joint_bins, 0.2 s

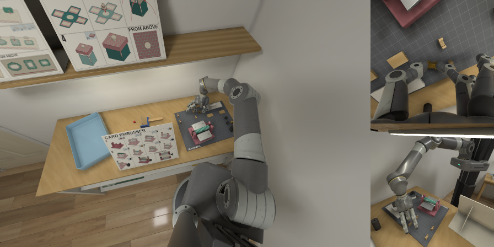R joints -7 82 35 58 -58 68 -75, 655 287 43, -14 0 -99, -13 99 2, 17, tips 0 -22 175, 30 108 169, 0 18 177, -30 109 169. Torso joints 926. Base. Head 20 61. Camera 2 180 977, 46 17 -87, 35 -94 0

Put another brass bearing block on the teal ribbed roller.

133 109 129 161 125 117 135 4 128 128 128 128 124 131 128 128 128 128 125 130 128 128 128 128 128 128
